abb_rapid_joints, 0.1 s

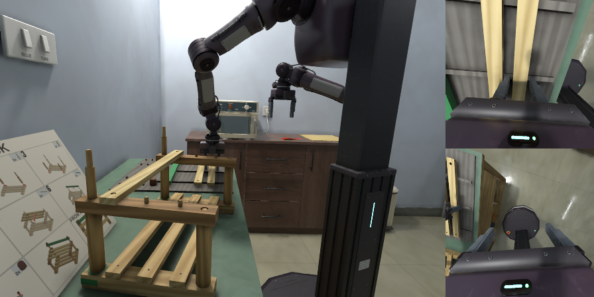R joints 3 0 -37 112 5 -114 33, 375 -13 282, 0 0 -100, 0 -100 0, 110. L joints 40 48 -83 69 -49 -18 -98, 409 325 34, 0 0 -100, -35 -94 0, 42. Torso joints 924. Base. Camera -670 709 367, 91 -37 -21, -37 -93 3
T_ROB_R: MoveAbsJ [2.7,0.4,-36.7,111.8,4.5,-113.7,32.5], vmax, fine, tool0;
T_ROB_R: g_MoveTo 110.0;
T_ROB_L: MoveAbsJ [40.5,47.5,-83.1,69.5,-48.5,-18.4,-97.5], vmax, fine, tool0;
T_ROB_L: g_MoveTo 42.2;
Set_torso [924.2];
Set_base [0.0,0.0,0.0];

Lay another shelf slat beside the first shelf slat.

T_ROB_L: MoveAbsJ [40.5,46.4,-83.3,67.7,-48.0,-18.1,-98.1], vmax, fine, tool0;
